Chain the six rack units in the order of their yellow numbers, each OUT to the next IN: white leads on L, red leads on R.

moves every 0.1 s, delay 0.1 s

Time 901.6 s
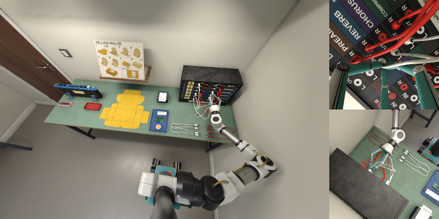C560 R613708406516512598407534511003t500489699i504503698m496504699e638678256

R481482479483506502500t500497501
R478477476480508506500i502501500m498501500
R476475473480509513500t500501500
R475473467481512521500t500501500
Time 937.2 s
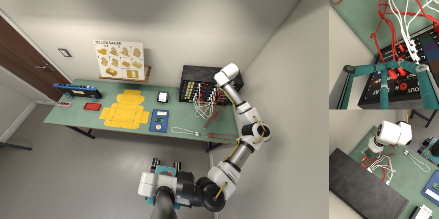C561 R626683392537591517464498593000t500498699i509506699m496503701e618640292

hold
hold
hold
hold
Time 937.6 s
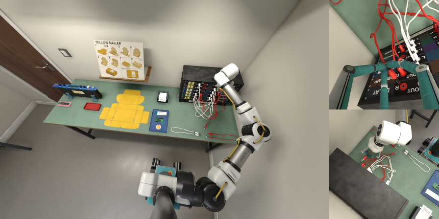C561 R626683392537591517464498593000t500498699i509506699m496503701e618640292

hold
R499498502500498500500
R499498505500496500500
R500498509
R500499510
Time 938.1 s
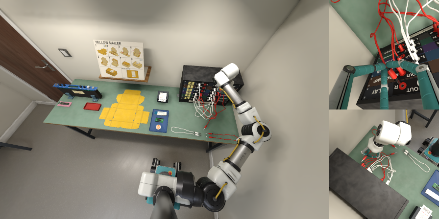C561 R626683393537591517462498592000t500498699i509506699m496503701e618640293

R500499511
R500499509
R499498506
hold
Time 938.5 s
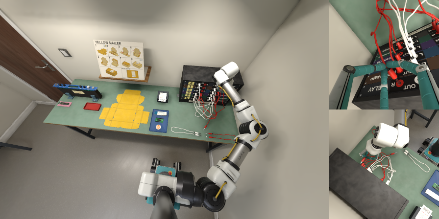C561 R627683396536591518461498592000t500498699i509506699m496503701e615640295

hold
hold
R500499504
R501499508502499499500
R501500508506497498500
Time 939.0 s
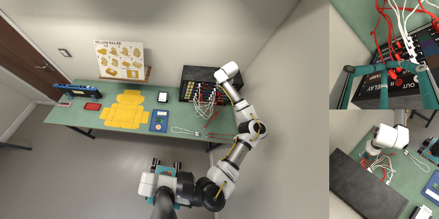C561 R627683397536591518461498592000t500498699i509506699m496503701e614640296

R500500505513495497500
R500501499521492497500
R500502495527489496500
R500502493531487496500
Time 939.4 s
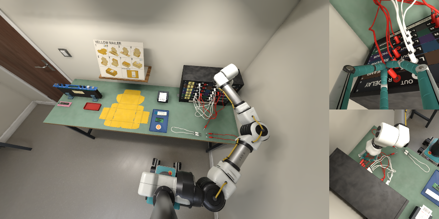C561 R628683400538588529457489590000t500497700i509506699m496502701e620642292

R500503494532486496500e546529434
R500504494533486496500e540529434
R500504495534486496500
R500505496534486496500
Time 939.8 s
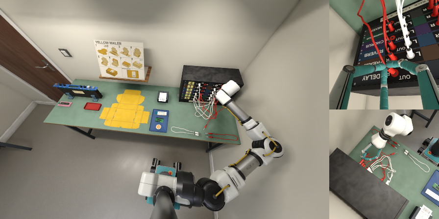C561 R628684401536571560444464575000t500498699i510505699m496502701e634651273

R501505497534486495500
R501505498534486495500
R502504499533486495500t500524489i471484486m532481482
R501504500531487496500t500519492i478487490m525485486
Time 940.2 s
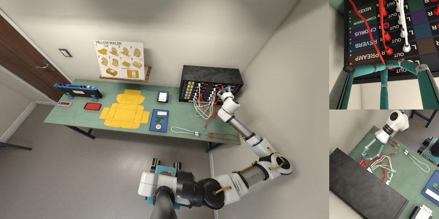C560 R628684401528543586433445550000t500498699i510505699m496503701e642661255

R501505501526488496500t500513495i484492494m518488491
R500505503518491497500t500509498i490496497m511490495
R500503507
R499500511
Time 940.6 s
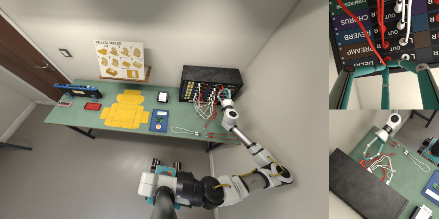C560 R628684401518515597426437524000t500498699i511504699m498505701e643669245

R499499515t500509497
R500498517
R500499516
R500498514
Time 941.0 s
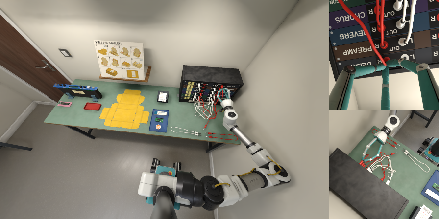C560 R628684404516512598425437520001t500498700i512505699m497506701e642670247

R500499515
R500499515i488495497m512489494
Rt500510497i486494497m513488493
Rt500511496i485493496m515488492
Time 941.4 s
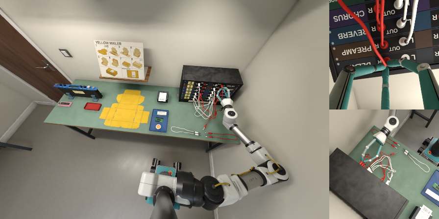C560 R628684406516512598425437520002t500498699i513505699m497506701e642671250

Rt500512496i483492495m516487492
Rt500513495i482492494m517486491
R499499512t500514495i481491494m518485490
R499499508t500512496i482492495m516487492
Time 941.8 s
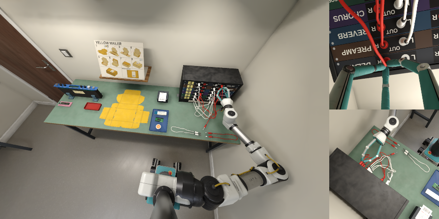C560 R628684407516512598425437520001t500498699i512505698m498505701e642671250

R498499501t500502498i489496497m506493495
R497497494499501501500t500492500i497500500m494499498
R497494488495502501500t500489501i499502501m490502499
R497487482489504502500t500488501i499503501
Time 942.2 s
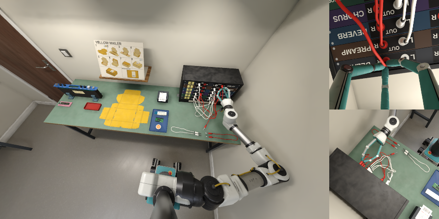C560 R627684404516512598426436520005t500494698i512505699m495504699e642671248

R499476477483507502500t500494501
R498475472478506499500t500499500
R495482470475501493500
R492494464472494486500
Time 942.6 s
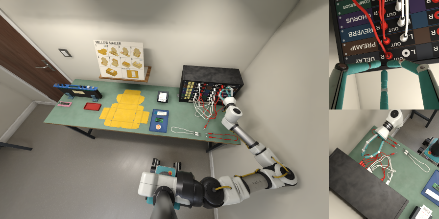C561 R628678397522529593428441535015t500486700i511507700m488507700e643664245

R488507456470487481500e504478480
R483521449467482478500
R479534446465477477500
R476544448465473476500
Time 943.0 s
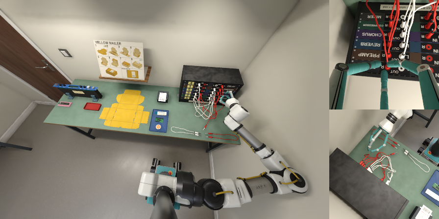C561 R625683383519553582414469540015t500486699i511507700m488507700e644657240

R474551452465469477500
R474555457467466478500
R474558462468464480500
R475559467470462482500
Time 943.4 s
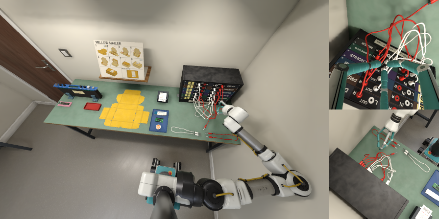C561 R617701367511577563401503514015t500486699i511507700m488507700e645655238

R475559472472460484500e497500521
R477558478474457486500e496499525
R478558482475456489500
R481556487477454491500
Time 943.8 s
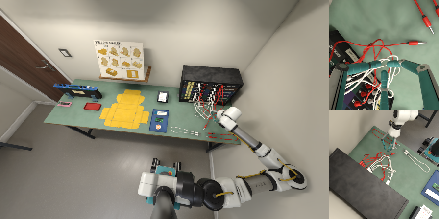C561 R609721357503592540407518467015t500486699i511507700m488507700e644655243

R483553491478454494500
R486548495480453496500
R490543498482453499500
R494535500485455501500
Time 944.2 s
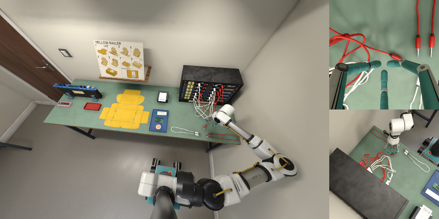C561 R603739352496599516437510423015t500486699i511507700m488507700e641656254

R498527501487460502500
R499518501490467503500
R500513501492473503500e490502522
R499507501495481503500
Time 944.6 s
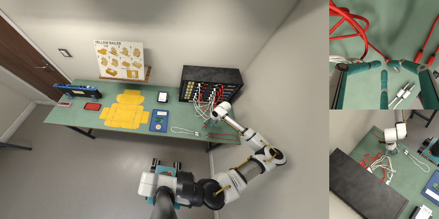C561 R602748351490599498475496403015t500486699i511507700m488507700e637658265

hold
hold
hold
R499499499
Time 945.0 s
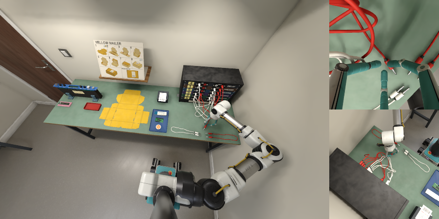C561 R602750352488599493487492401015t500486699i511507700m488507700e636659269

hold
Rt500505500i508504500m505497500
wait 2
Rm501499500
hold
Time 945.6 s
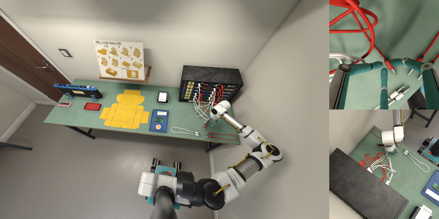C561 R602750352488599494487492401014t500491699i519511700m493505700e636659269

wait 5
R500499500503499497500
R500501501506499495500
R501508502508499494500
R501514502508500494500
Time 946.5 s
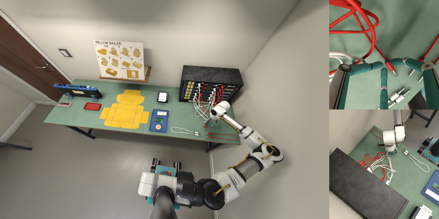C561 R603750352491600497488496401014t500491699i519511700m493504700e636659268

R500517502506500496500
R499516502504500497500
R498510501
hold
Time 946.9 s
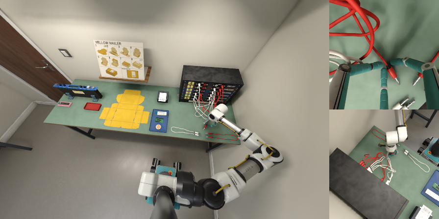C561 R604756354496600503488503401014t500491699i519511700m493504700e637661267

hold
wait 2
R500499498t500505500i496497500m505497500
hold
Rt500505500i496497500m505497500
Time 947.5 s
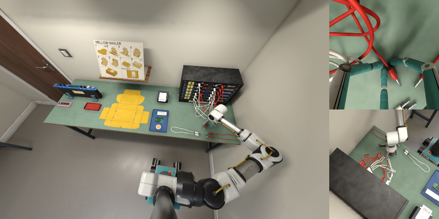C561 R604757354496600504488503401012t500492699i519511700m493504700e637661267

Rt500506500i495498500m506496499
Ri495498500
Rt500507499i495498500
Ri495497499
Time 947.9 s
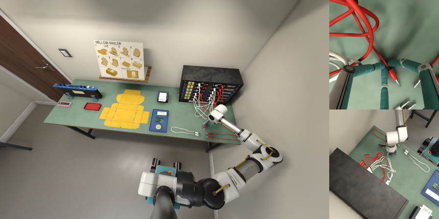C561 R604757353496600504488503401004t500496701i513508700m496504701e637662266

Ri494497499
Rt500507497i494496498m509494496
Rt500514494i487492494m516489492
Rt500516493i484490493m519488490
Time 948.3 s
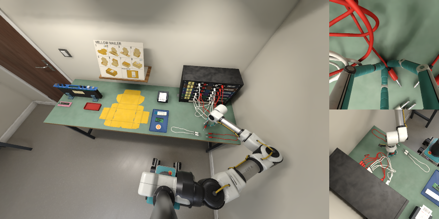C561 R604757353496600504488503401003t500496701i512507700m495504702e637662266

hold
Ri484490493m519487490
Rt500516493m520487490
Ri483489493
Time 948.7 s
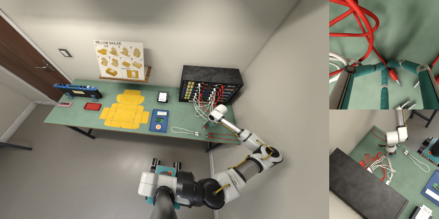C561 R604757353496600504488503401002t500498700i511507700m496504701e637662266

Rt500517493i482489492m521486489
hold
Ri481488492m522486489
Rt500518493
Rt500518492i480487491m523485488
Rt500519492m524485488
Ri479487491m524484487
Ri479486490m525484486
Rt500520491i478486490
Rm526483486
Rt500521490i477485489
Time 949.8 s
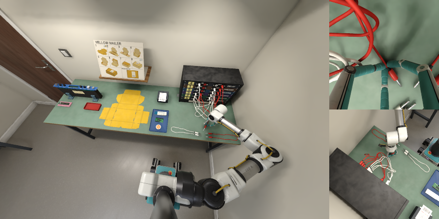C561 R604757353496600504488503401001t500498700i511507699m496504701e637662267

Ri476485489m527483485
Rm528482485
Rt500522490i475484488m528482484
Rm529482484
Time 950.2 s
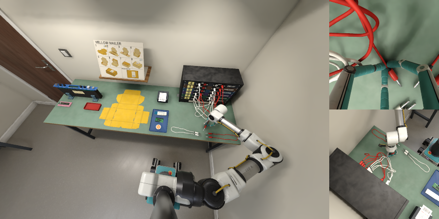C561 R604757353496600504488503401001t500498700i510507699m496504701e637662267

Rt500523490
Ri474484487m530481483
Rt500524489i473483487m531481483
R501496497500503500500i472483486m531480482
R503492495500508499500t500525489i472482486m532480482
R506485491500515499500t500525488m532480481
R509478486500522499500i471482485m533479481
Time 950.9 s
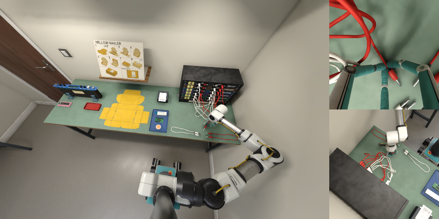C561 R604756353497600504483503401000t500499700i510507699m496504701e637661266

R512468479501530499500t500526488
R513459473501537499500e512486468
R511448471501543499500
R507440472501547499500t500526487i470481484m534478479
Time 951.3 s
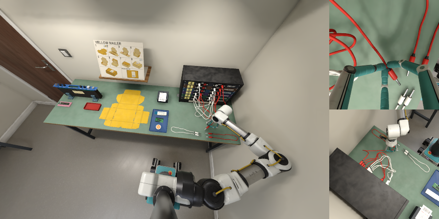C561 R609746346499600505452504412000t500499699i510508699m496504701e640659259

R501431480502549499500
R495426490502551499500
R489424504503551499500
R483425515503551499500
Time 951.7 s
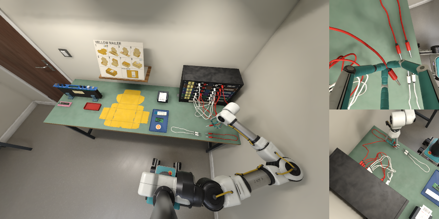C561 R609724341503600507414507449000t500499699i510507699m496504701e642653251

R479429528504551500500e486472536
R476433538505551500500e481471545
R474441550506550500500e475468551
R473450560507550500500
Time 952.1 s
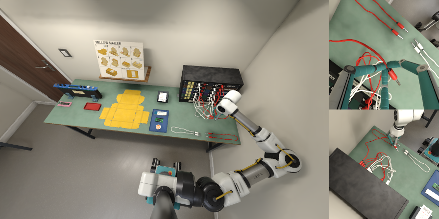C561 R604703350508599509400508502000t500499699i510507699m496504701e639645261

R474464568508550500500
R474478574509551500500
R476496574509549500500
R477512571510547501500
